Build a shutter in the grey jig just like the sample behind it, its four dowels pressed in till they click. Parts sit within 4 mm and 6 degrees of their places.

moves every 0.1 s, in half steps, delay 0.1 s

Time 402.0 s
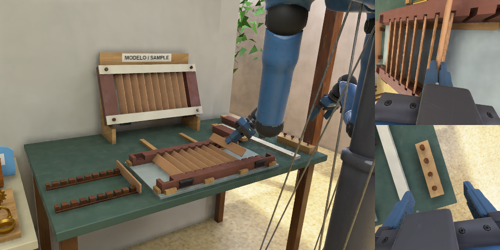C517 R668596618478585547590500543094e665578519 L554621580429570494562567541006e575573504

L552506534496500506500
L531512520496500504500
L513510509
hold
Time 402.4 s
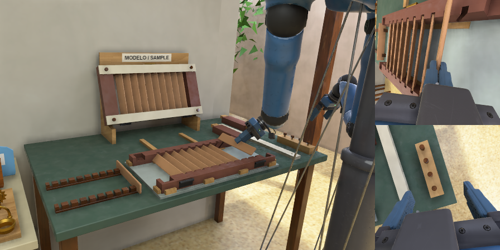C517 R668596618477585547590500543094e665578519 L564623587425566491558572539006e583566517

hold
hold
L494504496
L491510491
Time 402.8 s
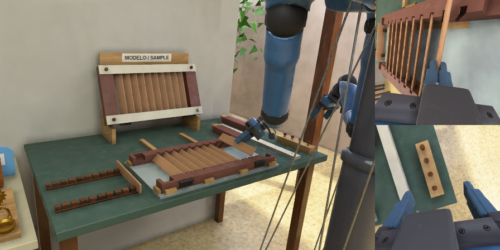C517 R668596618477585547590500543094e665578519 L564623587425566492559571539006e583566518

L489512491
L487514491
L485516491
L483520489
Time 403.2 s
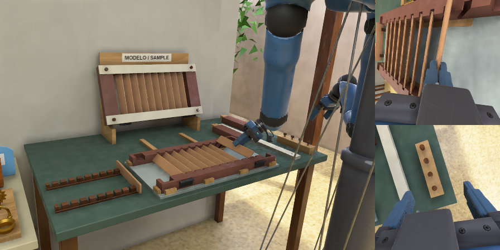C517 R668596618477585547590500543094e665578519 L561626585425566492559571539006e582567516

L481524487
L479526484
L479524486502502500500
L481520488
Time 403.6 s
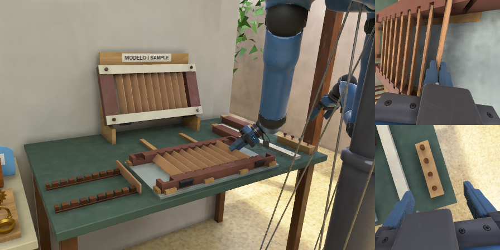C517 R668596618477585547590500543094e665578519 L557631582425566492559571539006e580569514

L490510493500500500500
hold
hold
hold
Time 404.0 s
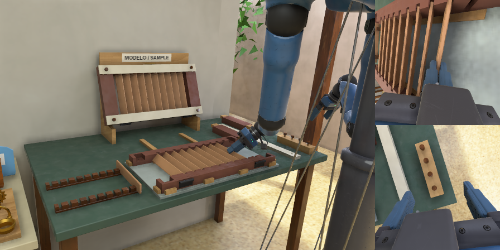C517 R668596618477585547590500543094e665578519 L555633581425566493559571539006e579570512

L498504498500500498513
hold
hold
hold
hold
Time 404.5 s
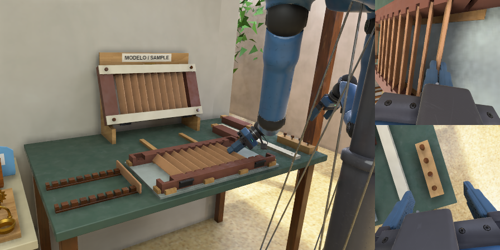C517 R668596618477585547590500543094e665578519 L555633581426566493559571539006e579570512

L498500500
L502494500
L515480509
L527464518
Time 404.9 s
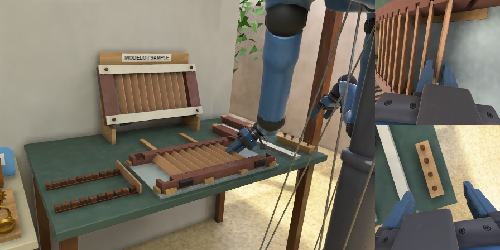C517 R668596618477585547590500543094e665578519 L555633581426567493559570539019e578570511

L521454514502500498500
L502452500504500494500
L464468475507500490500
L429488454507498487500
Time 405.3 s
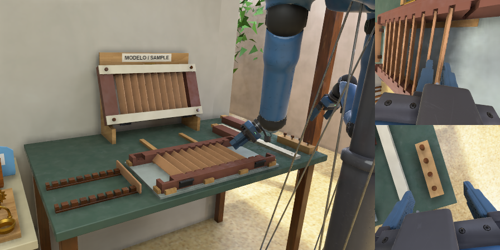C517 R668596618477585547590500543094e665578519 L559624583427568494561568540019e579570511

L414498443509498487500
L412498443509500487500
L416498445509500487500
L418496446509500487500
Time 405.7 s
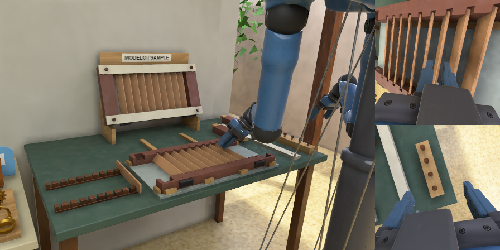C517 R667596618477585547590500543094e665578519 L541622572435576498568558544019e570576493

L418496446509500489500
L418498446509500489500
L418498446509500487500
L418496446509500487500
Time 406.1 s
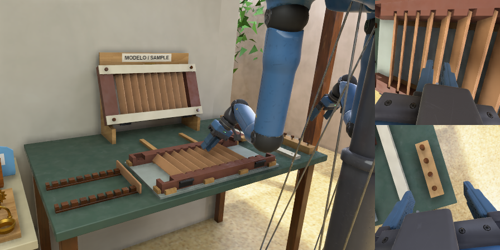C517 R668596618477585547590500543094e665578519 L523622560444583504574547548019e568578478

L418496448509500487500
L418496448509500487500
L418496446509500487500
L418496448509500487500
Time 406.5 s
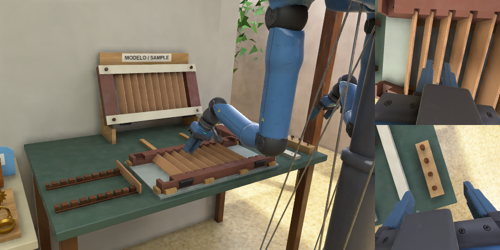C517 R668596618477585547590500543094e665578519 L504621548454588511579535551019e570578472

L416496447509500489500
L416496445509500489500
L418496446509500487500
L418494448509498487500
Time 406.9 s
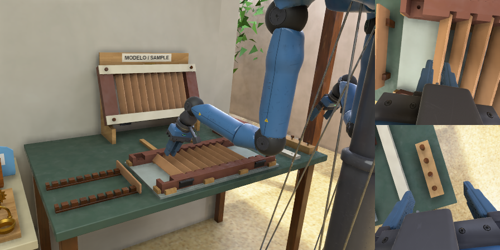C517 R668596618477585547590500543094e665578519 L485620536463591518582522553019e568578475

L418494448507498487500
L418494448507500487500
L420496448509500487500
L427496452507500487500
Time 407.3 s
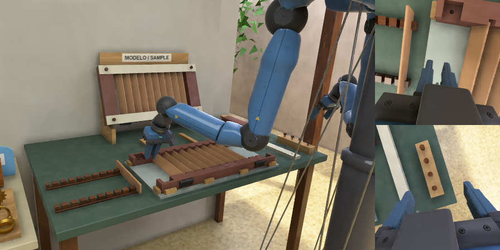C517 R668596618477585547590500543094e665578519 L467619524474593524584510554019e555577480

L445494464505500490500
L464496475504500494500
L483498487
hold
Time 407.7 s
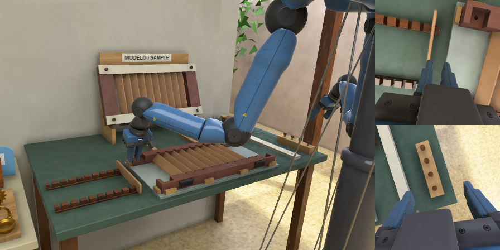C517 R667596618477585547590500543094e665578519 L454618516481594529584500554019e542574481

hold
hold
L494514498
L487530493
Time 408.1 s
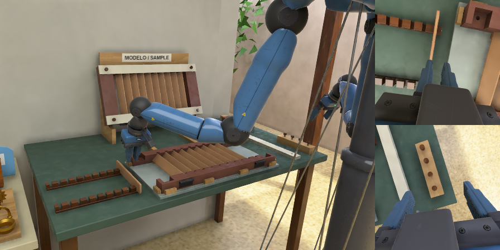C517 R668596618477585547590500543094e665578519 L453618515481594529584500554019e542574481

L485540491
L488544493
L494542496
L498536498500500500481
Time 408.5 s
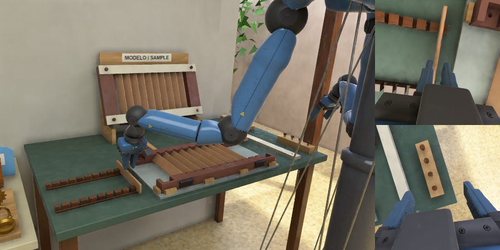C517 R668596618477585547590500543094e665578519 L450627514482594529584500554019e540573481

L500528500
L500520500
hold
hold
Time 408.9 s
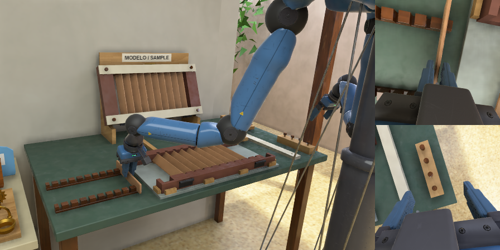C517 R668596618477585547590500543094e665578519 L450633513482594529584500554010e539573481

hold
L500482500
L500462500
L500450498
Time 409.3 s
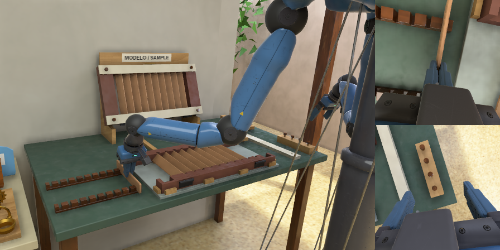C517 R668596618477585547590500543094e665578519 L450632513482594529584500554006e539573481

L506446502498500502500
L527452516498500504500
L554468534495500508500
L571486548493500512500
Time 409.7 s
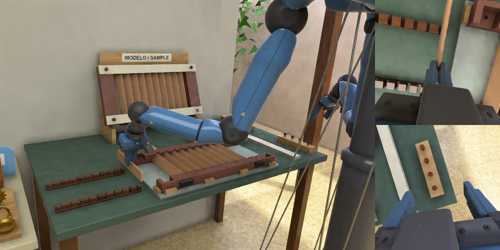C517 R668596618478585547590500543094e665578519 L453621515480594528584502554006e542574481

L580496552491500511500
L584500555491500511500
L584502555493500513500
L584504555493500513500
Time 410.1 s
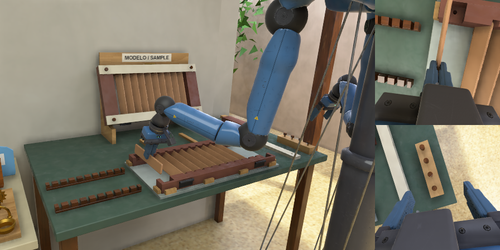C517 R668596618478585547590500543094e665578519 L470619526471593522583513554006e558577480

L584502555493500512500
L584502555493500512500
L582502554493502512500
L584502555491502511500
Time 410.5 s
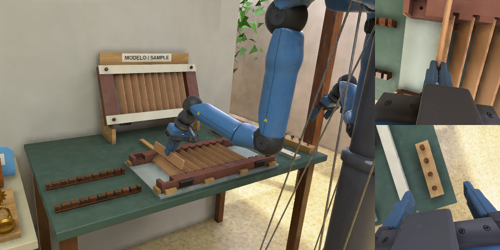C517 R668596618478585547590500543094e665578519 L489620538461591516581525553006e569578475

L584502553491500513500
L582502554493500513500
L582502554493500512500
L584500555491500511500
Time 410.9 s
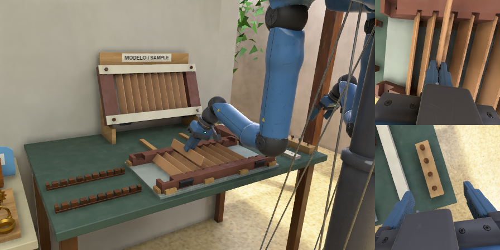C517 R668596618478585547590500543094e665578519 L508620550452587510578537551006e570578472

L584500555491500511500
L584502557491500511500
L584502557491500511500
L584500555491500511500
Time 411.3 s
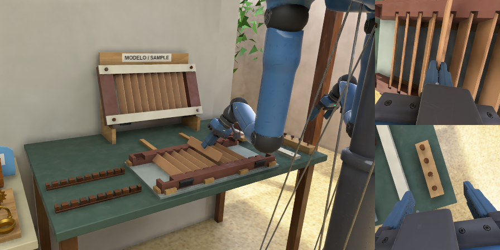C517 R668596618478585547590500543094e665578519 L527620563443582504573548548006e568578481

L584500555491500511500
L584500555491502511500
L584500557491502511500
L584500557493500512500
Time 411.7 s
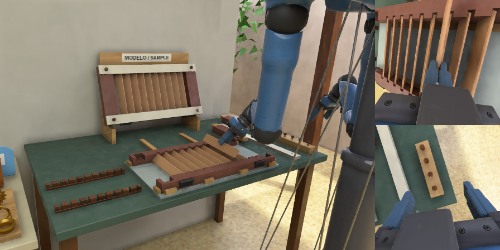C517 R668596618478585547590500543094e665578519 L546620575435576499568559544006e572575496

L584500555493500512500
L580498552491500509500
L573500548491500509500
L554506534496500506500
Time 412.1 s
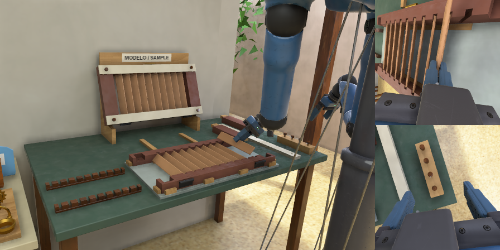C517 R668596618478585547590500543094e665578519 L564620587428569495562568540006e582568515

L533512519498500502500
L513510507
L504504502500500500500
hold
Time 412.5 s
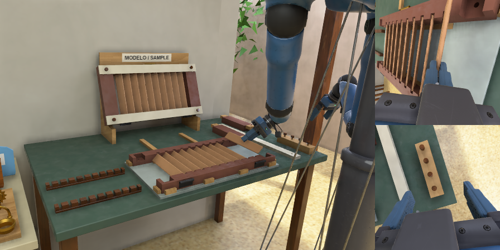C517 R668596618477585547590500543094e665578519 L573622592425566493559571539006e588560525

hold
L494506496
L491512491
L489514491
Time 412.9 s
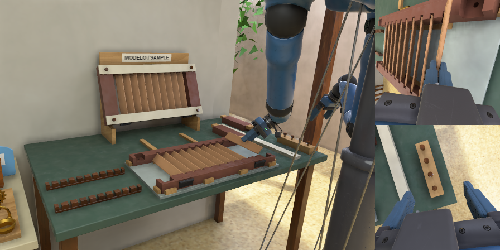C517 R668596618477585547590500543094e665578519 L572623592425566493559571539006e588560525

L487512491
L485516491
L483520489
L481524487
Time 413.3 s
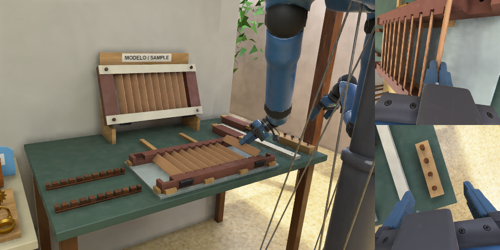C517 R668596618477585547590500543094e665578519 L569626590426566493559571539006e587562524

L479526486
L479524486
L481520487
L490510493
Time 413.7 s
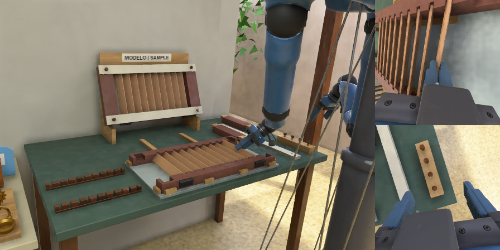C517 R668596618477585547590500543094e665578519 L565632587426566492559571539006e584564521

L498502498
hold
hold
L498504498500500500513
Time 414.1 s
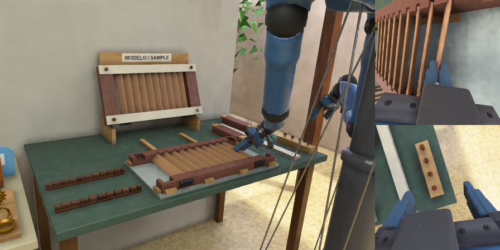C517 R668596618477585547590500543094e665578519 L564633587425566493559571539006e584564521

hold
hold
hold
hold
hold
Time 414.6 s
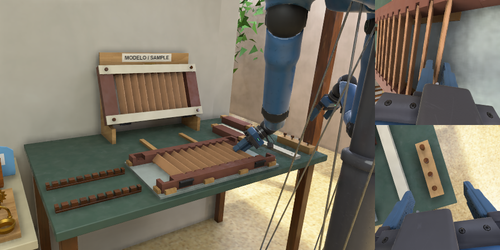C517 R668596618477585547590500543094e665578519 L563634586425566492559571539019e584564521

R499502512500500500488 L508488505
R496508532500502500500 L523472514
R494516558498504500500 L527456518502502498500
R492522582498504500500 L519444513504502496500
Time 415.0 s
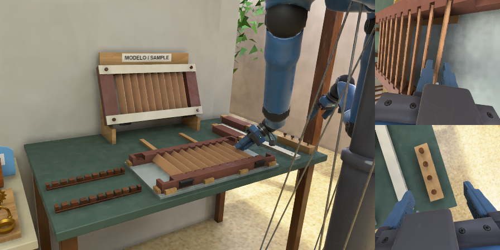C517 R667597623478586547591500542092e666578522 L567629588426566493559571539019e585564521

R489526591498504500500 L494450496507502492500
R487524591498504498500 L460464471511504489500
R487522589500504498500 L434476451513504487500
R487522591500506500500 L424478444513504485500
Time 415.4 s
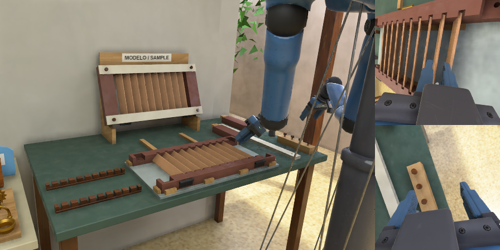C517 R665603644480587546592500540082e668576538 L563620585431572500565563542019e581569512

R487524595500506500500 L422476444513506485540
R488526599498506498500 L424476444513506487540
R490526598498506498500 L424476446515504487540
R491526594 L424476446515504485540
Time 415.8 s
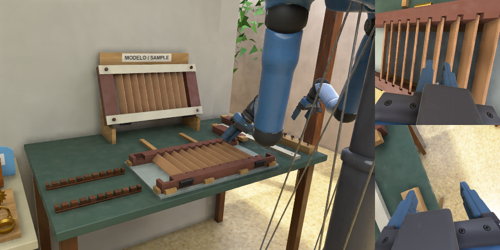C517 R662609665482587545593500536082e668571557 L546614573440579511574550545019e571577491

R492522580500504500500 L424476444513506485540
R494514558500504500500 L426476444513504487540
R495506536 L426474444515504487540
R499502516500502498500 L426474444515504485535
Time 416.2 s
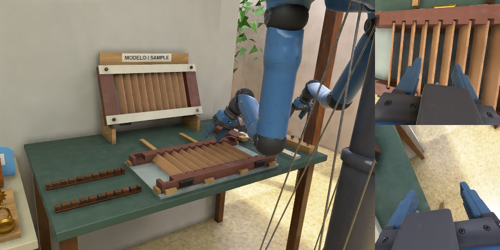C517 R660614681484588545594501533082e667562574 L529609561451584522581535547059e569578473

L426474446515504485500
L428474446515506487500
R500500500 L428474446513506487500
L426474448513504485500
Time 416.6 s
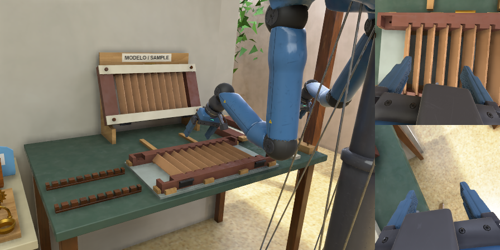C517 R660614682485588545594500533082e667560576 L513603549463586534587519546094e574577465

L426474448513504485500
L430476450513504487500
L439480455511504489500
L456486467507502490500
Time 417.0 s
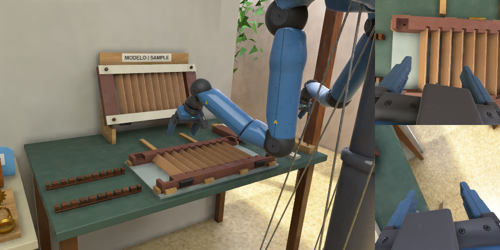C517 R660614682485588545594500533082e667560576 L497598538474586545590505544094e575578471

L473490480504500494500
L489494491
hold
hold
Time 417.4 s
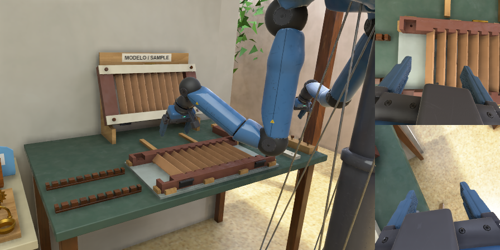C517 R660614682485588545594500533082e667560576 L492596534477585547590500543094e571578474

hold
hold
hold
R502500500
hold
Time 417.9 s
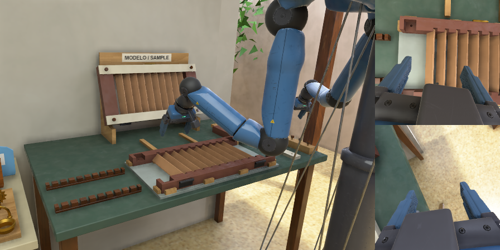C517 R660614682485588545594500533082e667560576 L492596534477585547590500543094e571578474

hold
R500498500
hold
B503499502
B508499507
